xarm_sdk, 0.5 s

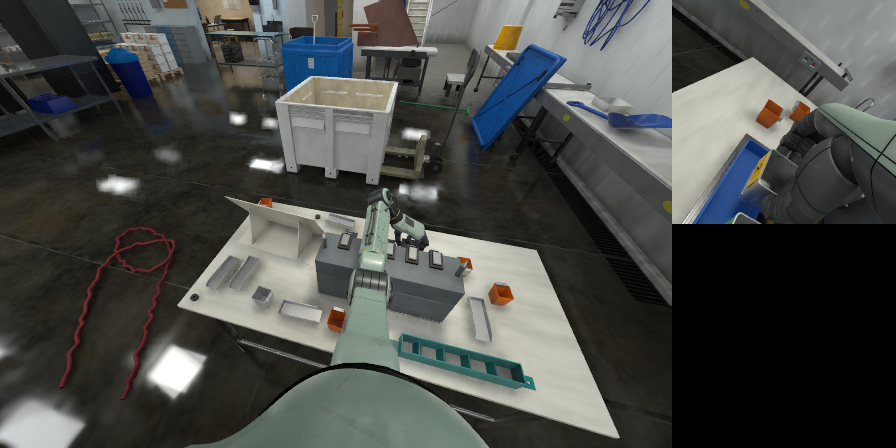R 763 -113 165, 1 -9 -100, -2 -100 9, 50, tips 20 21 149, 31 90 150, 8 90 150, -13 52 68. Base. Head 15 45. Camera 109 21 883, 68 18 -71, 26 -97 0
arm.set_servo_cartesian([763.1, -113.2, 165.2, 175.1, -0.5, -1.1])
arm.set_gripper_position(369)
arm.move_thumb(20.1, 20.6, 148.9)
arm.move_index(31.0, 89.6, 150.0)
arm.move_middle(7.5, 89.9, 150.3)
arm.move_ring(-13.4, 51.6, 67.7)
base.move(0.0, 0.0, 0.0)
head.move(14.8, 45.1)

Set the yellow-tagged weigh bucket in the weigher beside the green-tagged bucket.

arm.set_servo_cartesian([762.5, -113.5, 152.5, 175.1, -0.5, -1.1])
arm.set_gripper_position(262)
arm.move_thumb(21.4, 36.6, 146.7)
arm.move_index(29.5, 81.8, 148.8)
arm.move_middle(7.2, 82.9, 148.7)
base.move(0.1, 0.0, 0.0)
head.move(14.9, 45.1)
